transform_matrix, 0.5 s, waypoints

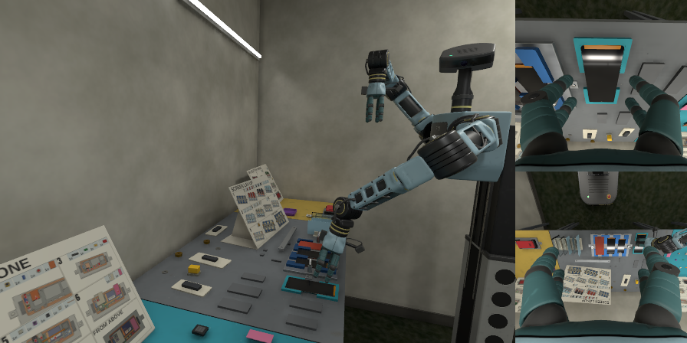R 342 28 575, 0 0 -100, 0 100 0, 112, tips 19 -66 131, 19 66 131, -19 66 131, -19 -66 131. L 481 341 76, 28 0 -96, 0 100 0, 76, tips 18 46 132, 19 -46 131, -19 -46 131, -19 46 131. Base. Camera 431 1224 521, 30 -94 -15, -95 -31 2
right matrix: -1.000 -0.001 0.002 0.342 -0.001 1.000 -0.001 0.028 -0.002 -0.001 -1.000 0.575; gripper: 0.112; thumb: 0.019 -0.066 0.131; index: 0.019 0.066 0.131; middle: -0.019 0.066 0.131; ring: -0.019 -0.066 0.131
left matrix: -0.960 -0.003 0.279 0.481 -0.002 1.000 0.003 0.341 -0.279 0.002 -0.960 0.076; gripper: 0.076; thumb: 0.018 0.046 0.132; index: 0.019 -0.046 0.131; middle: -0.019 -0.046 0.131; ring: -0.019 0.046 0.131
base: 0.000 0.000 0.000

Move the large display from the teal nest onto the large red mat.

right matrix: -1.000 0.000 -0.003 0.348 0.000 1.000 -0.002 0.030 0.003 -0.002 -1.000 0.573
left matrix: -0.962 -0.002 0.274 0.485 -0.002 1.000 0.002 0.342 -0.274 0.001 -0.962 0.073
base: 0.001 0.000 0.000
